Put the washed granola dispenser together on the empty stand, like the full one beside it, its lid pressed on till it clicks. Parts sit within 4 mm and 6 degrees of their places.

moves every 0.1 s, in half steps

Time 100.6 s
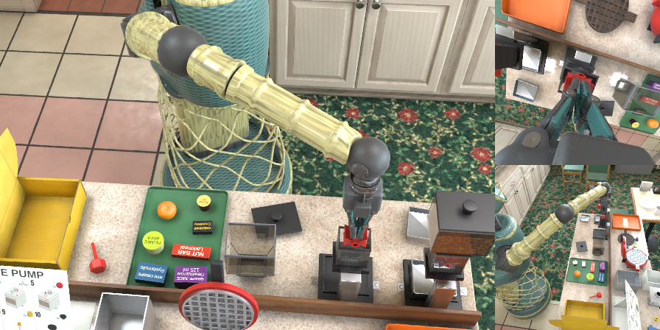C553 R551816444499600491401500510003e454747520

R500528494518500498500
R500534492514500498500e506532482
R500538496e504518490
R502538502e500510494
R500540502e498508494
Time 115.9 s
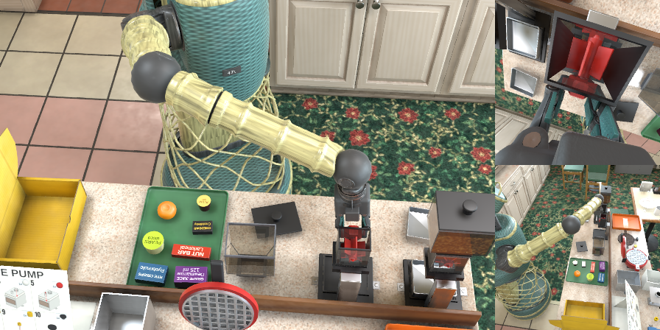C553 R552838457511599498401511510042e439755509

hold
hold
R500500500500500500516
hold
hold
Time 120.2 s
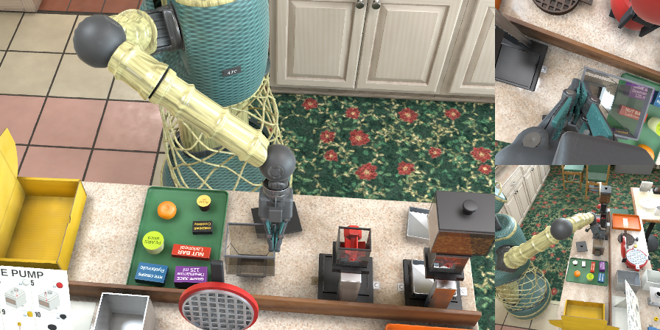C553 R504848454496593464400499507003e410737519

R504438500
R512408500e493470526
R522396497
R534394493
R544398491498502500500
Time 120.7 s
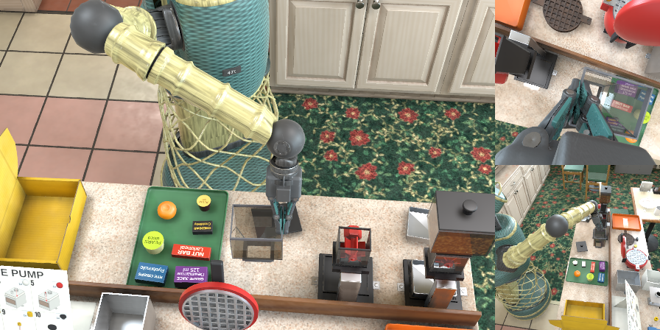C553 R510823453497593464400499507003e409731525

R552404489
R560408489e552486513
R566412488e562490511
R570416486e568496510
R576422484498502500500e576502506
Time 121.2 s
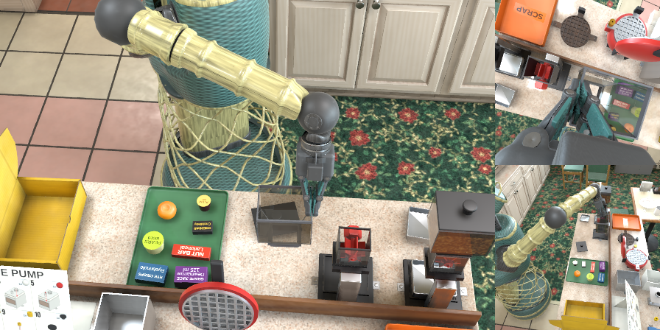C553 R527799449496593464400499508003e422728528

R580428484e582508504
R586432482e590514502
R588438482e598520504
R592446480e608530505
R594456480498502500500e614540505
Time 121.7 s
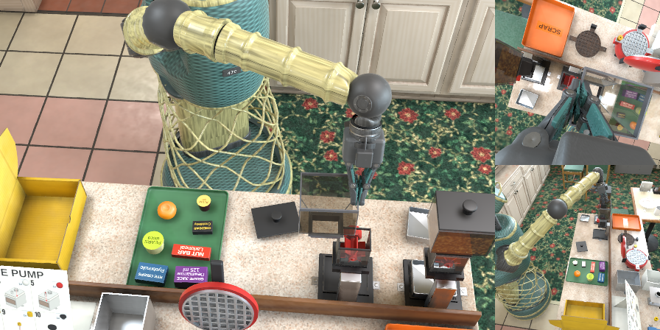C553 R551782444496593464400499509003e447733528

R592478480e612550503
R582502482e602554502
R554526487e562540499
R526536495
R506524500
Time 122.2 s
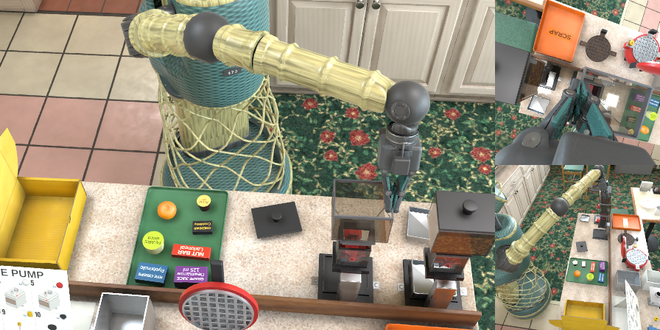C553 R566786441496593464401499510003e468744528

R500508502
hold
hold
hold
R496498500
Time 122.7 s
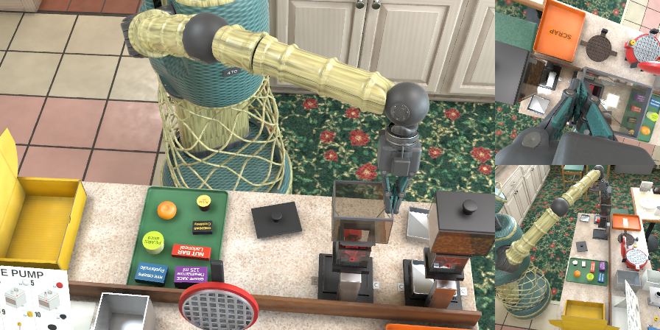C553 R566787441496593464401500510003e468745528

R498498500
hold
hold
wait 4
R500506502502502504500
R502514502
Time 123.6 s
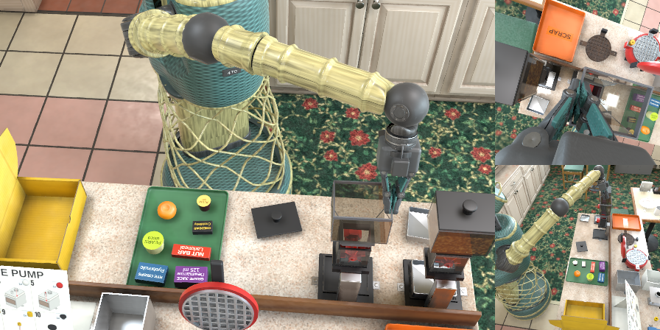C553 R566787441495593464401499511003e468745528

R502520502500500504500
R500520502
R498520500
R500522500
hold
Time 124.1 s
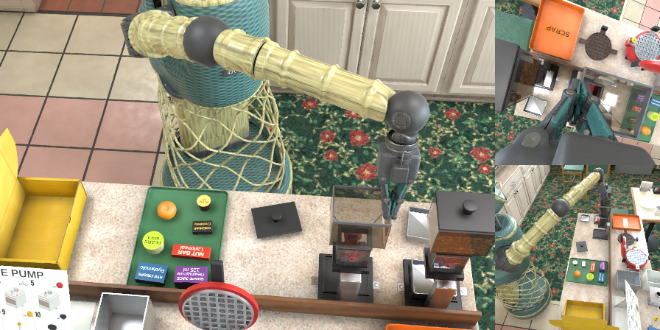C553 R566793441494593464401497511003e468746527

R500504502
R500500502
hold
hold
hold
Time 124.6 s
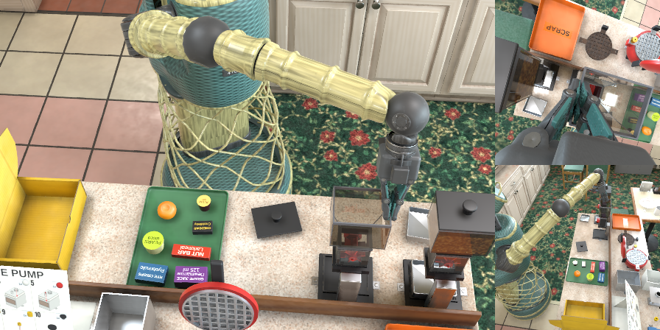C553 R566793441494593464401497511003e468746527

R500500500500500500518
hold
hold
hold
hold
hold
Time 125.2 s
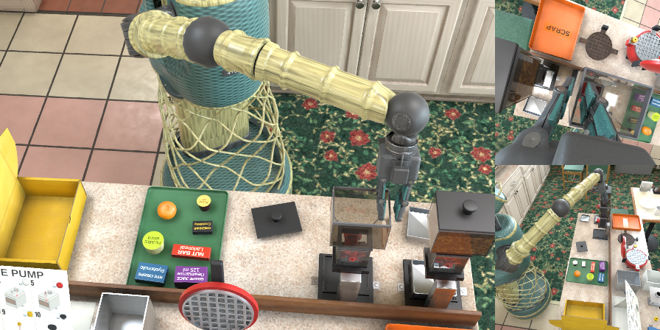C553 R566794441494593464401497511024e468746527

R500486506
R502460516
R503444528
R503448538
R493466552500498500500
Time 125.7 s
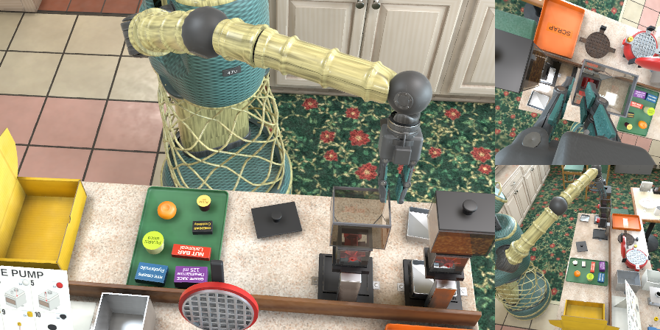C553 R567783448494593464401497510024e468742530

R474488567500496500500e443438525
R456510577500496500504e419432522
R444534579502494500500e410442514
R440556569504494500507e410456508
R439566561504494498500e416468504
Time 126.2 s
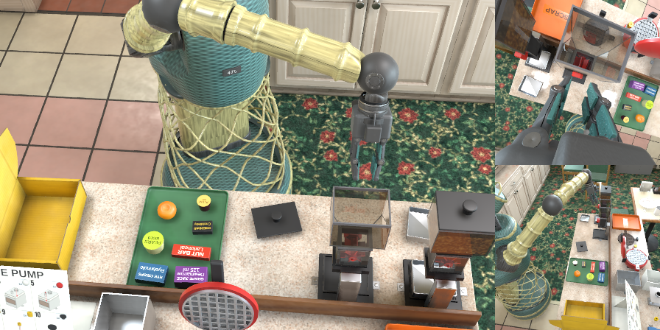C553 R554791467496593464400498505031e448727535

R439568555502492498504e422476500
R437572553502492500500e428482498
R437576549504492500504e434488496
R439580545504492500500
R441580541502492500503
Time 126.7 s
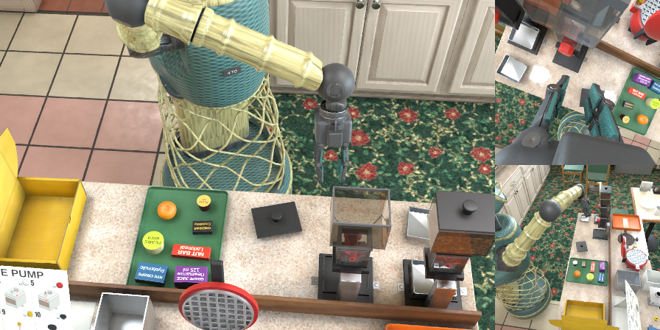C553 R537812480499593464400499498041e428722535

R441580539502492500500
R441582537502492500504e456500495
R443584537502492500500
R443584535502492500504
R445586531502492500500
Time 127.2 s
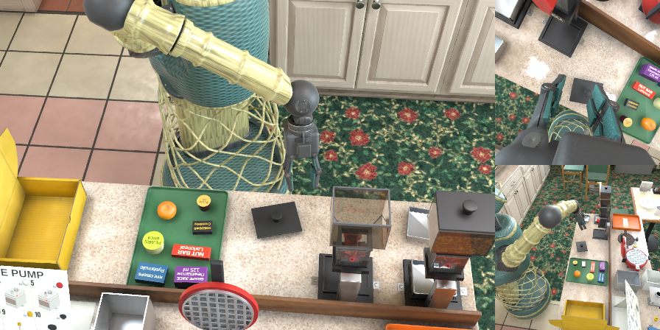C553 R521834490502594465400499490051e416722533

R445590527500492500503e480508490
R447590527500492500500e490508490
R451592525502494500500e496514484
R456596517502496500500e505522478
R468588509500496500500
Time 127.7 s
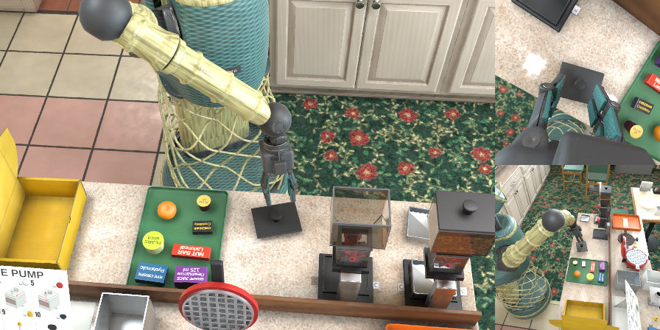C553 R508860495505594466401499484054e414726529

R484570502500496500500
R494546498
hold
hold
R500498502
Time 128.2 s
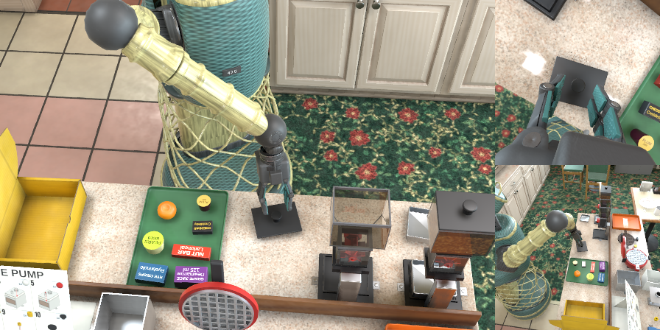C553 R506867495505594466401499483054e417729526

hold
R500510496
R498524490
R498536486
R500538484
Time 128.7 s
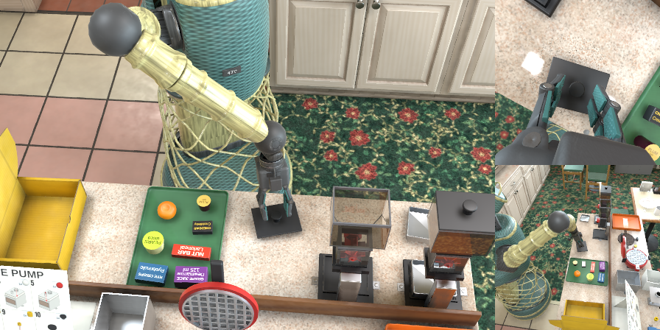C553 R506873493505594466401499483054e418732523

R502530490
hold
R500500500
hold
R500500500500500500460
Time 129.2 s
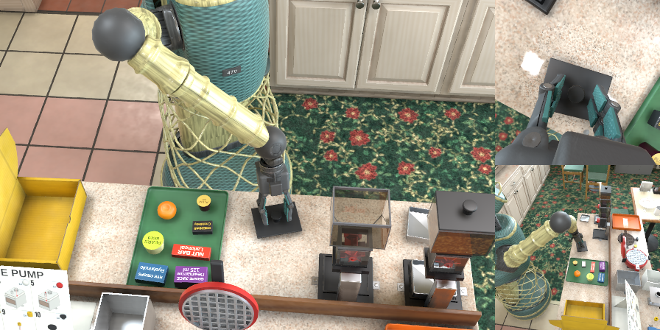C553 R506876492505594466401499483054e420734521

R500500500500500500460
R500500500500500500460
R500500500500500500465
hold
hold
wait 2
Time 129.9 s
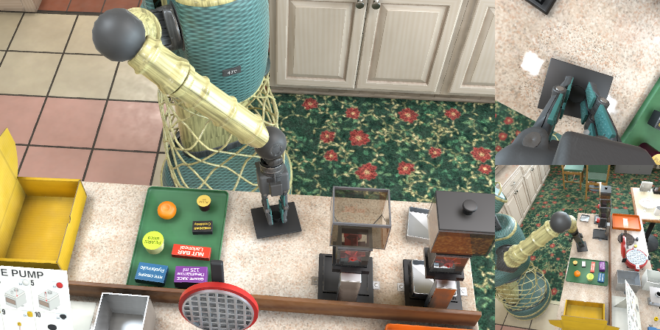C553 R506876492505594466401499483026e420734521

R502466502
R502432502500502500500
R502404500
R502394498500504500500
R506390496500506500500e457462539
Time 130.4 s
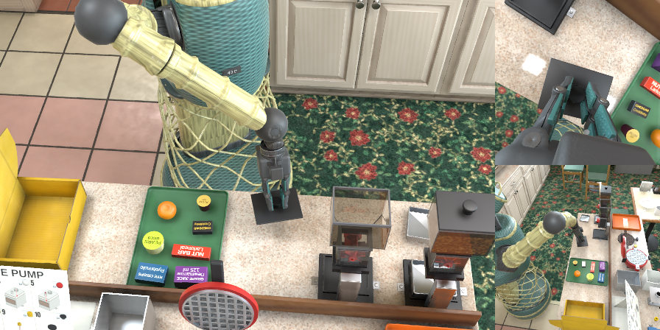C553 R506855492505594466401500485026e411727528

R508388496500506500500e465466539
R512388494500506502500e469472535
R514390492500506502500e475476531
R516392488500506500500e483478528
R518390486500508500500e489480526
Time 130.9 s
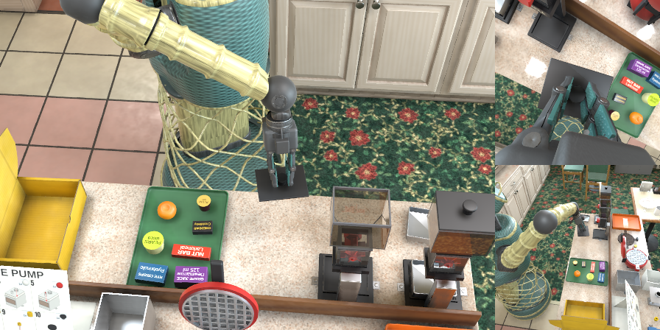C553 R510828490503594466400499490026e403720537

R522392485500508500500e499482522
R526394481500506500500e508484520
R533398477500506500500e518486516
R537400473500508500500e528488513
R543402467498508500500e540490511
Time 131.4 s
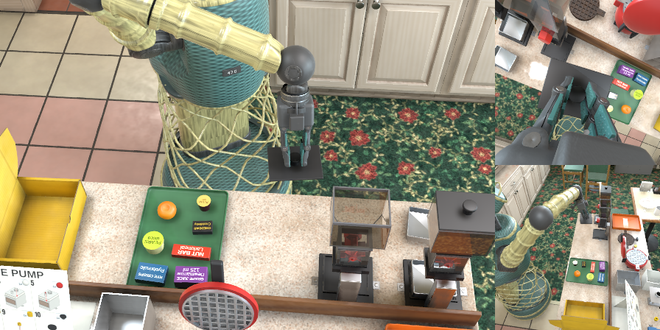C553 R518797483500594466400499498026e406716542

R547406463498506500500e548494505
R553416457498506500500e560500499
R559424449498508500500e570506494
R567438442498508500500e584514488
R572448434498506500500e592522482
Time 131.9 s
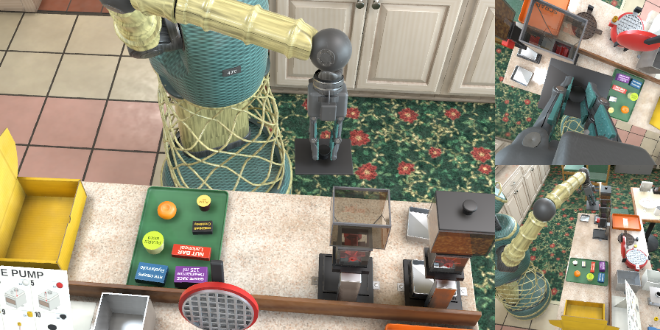C553 R534776470498594466400499504026e423717541

R572466424498506500500e599534474
R570484416498506500500e601546470
R562508409498504500500e597556466
R552524411498504500500
R532532429
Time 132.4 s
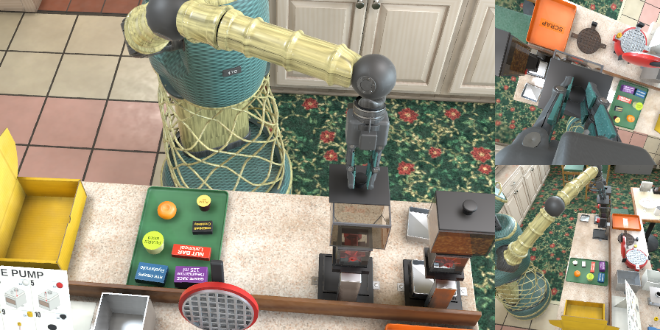C553 R550775448496594467400499509026e449730532

R513534450496502500500
R503522476
R500508492
hold
hold
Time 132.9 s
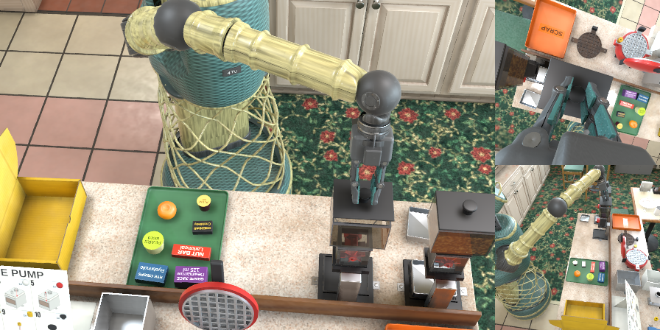C553 R552779443496594466400499509026e453735529

R498500498
hold
R498498500
R498500500
hold
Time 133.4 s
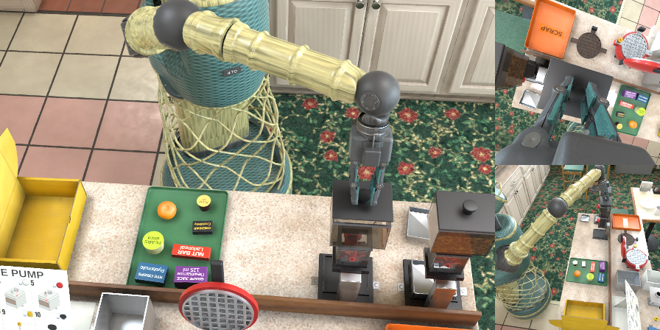C553 R551779443496594466400499509026e453735529

hold
R500498500
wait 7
R502500504
hold
hold
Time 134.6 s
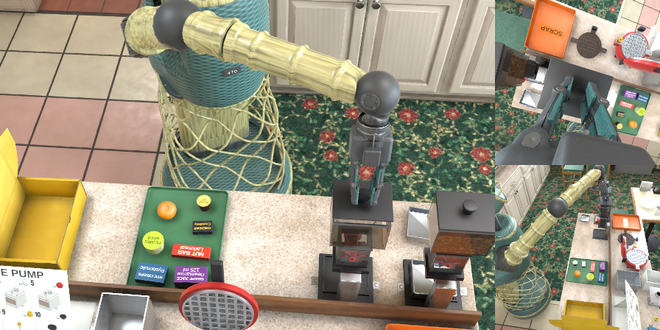C553 R551779443496594466400499509026e453735529

R500498500
hold
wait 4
R500504500
R502510500
R502514500
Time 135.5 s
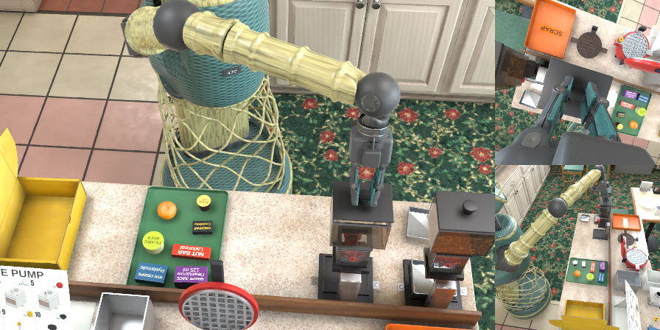C553 R551781443496594466400499509026e453735529

R500514502498502500500
R500514502
R500514502500500500500
hold
hold
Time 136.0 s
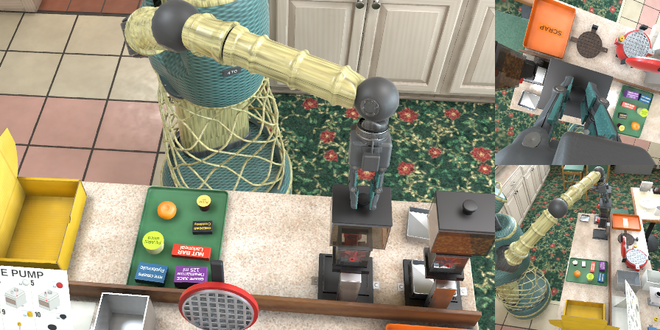C553 R551784443496594465401499510026e452735528

hold
R500512500
R500522498
R500532496
R500540494502498498500
R500542492
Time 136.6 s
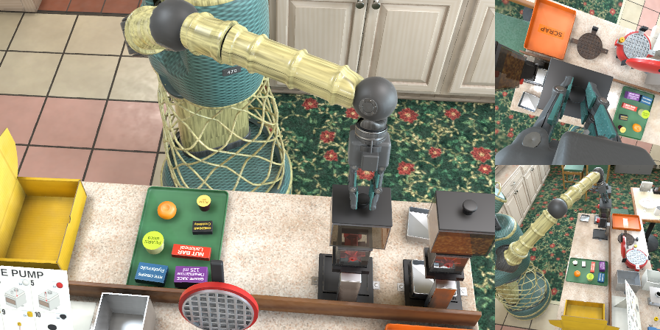C553 R551784443497593463400501510026e451735528

R500542492
R502530494504500502500
R502516496e506502502
R502502498
R502492500
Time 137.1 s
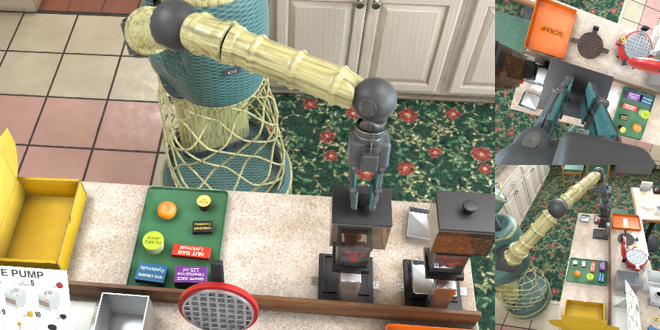C553 R551784443497593464400500509026e451735528

R500488502
hold
R502494504
R502498502
hold
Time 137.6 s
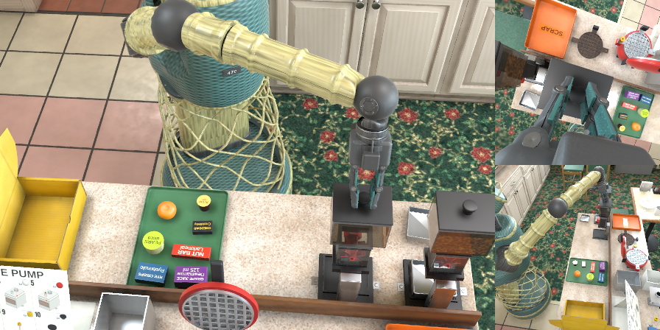C553 R552783443496594465400500510026e452735529

hold
R500502502
R498506502498500500500
R498508500
R500502500500500500520
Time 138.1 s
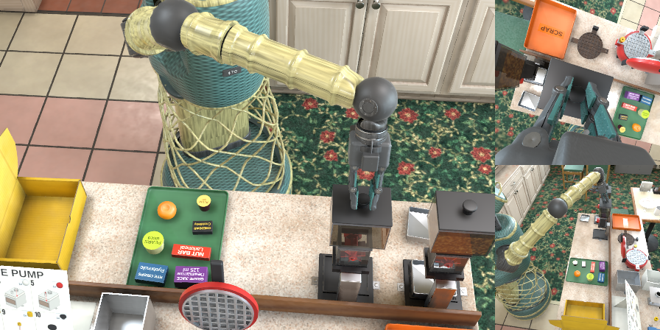C553 R551784443497593464400500510026e451734529

hold
hold
R500502502
R498498504
R500482510
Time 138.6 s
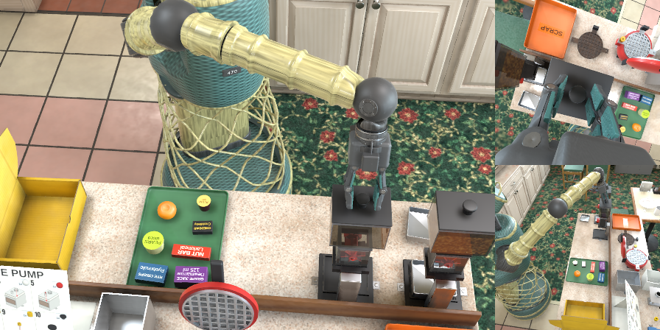C553 R551784443496593464400500510046e451734528

R503468522
R513466546498500500500
R524478567496502500500
R540506577494502502500e517470540
R552534579494502502492e529476539
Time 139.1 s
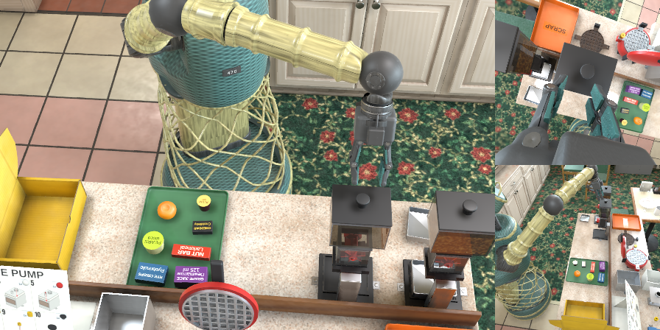C553 R556779456496592462401500510046e452728536

R558556573494502502500e537488533
R558566567494504502484e543496527
R557574559492504502500e547504523
R557578555492504502500e551508523
R555584551492504502500e555512523
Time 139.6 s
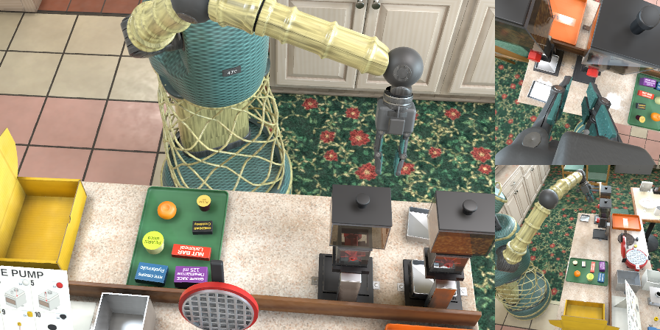C553 R570795473493590456401499513030e464727543

R553586545492502500500e559516523
R551588541492502500500
R549590541492504502500
R549592539492504502500e556542495
R547594535490504502500e547556475
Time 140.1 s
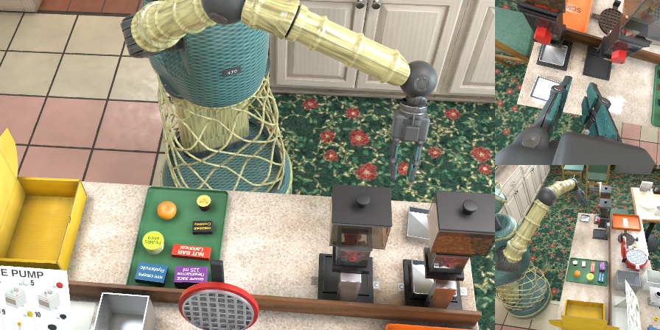C553 R585822486490585449402499517030e481735547

R543598529492502500500e539572459
R541600527492502500500e535586449
R539600525492504502500e535596447
R537602523492502502500e535606445
R530606515492502500500e531604453
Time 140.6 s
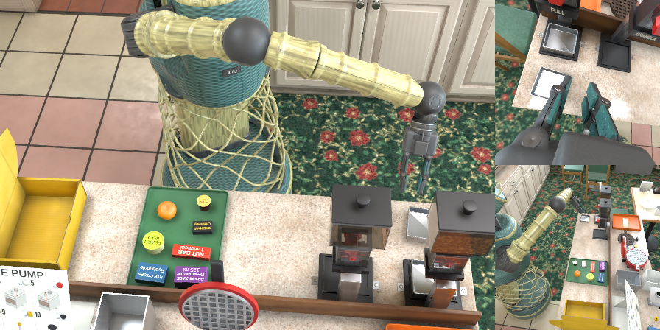C553 R597848493487581443402499520030e491759534

R522604509494502500500e527600461
R514588502496502500500e523578475
R506568498496500500500e516548488
R500536498
hold
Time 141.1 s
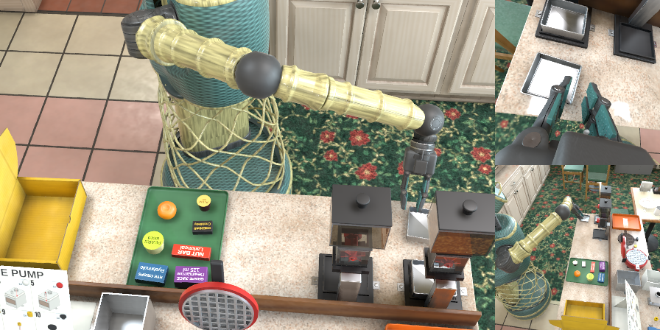C553 R600869494486579440402499521030e497776529

hold
hold
hold
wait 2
R500514496e496524486
R500530492502502500500e493546474
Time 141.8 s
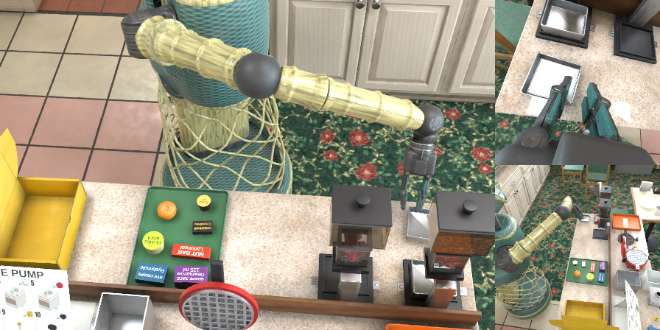C553 R600869494487579440402499521030e496778527

R498538488e497544478
R498532490500500500500
R498518496
hold
hold
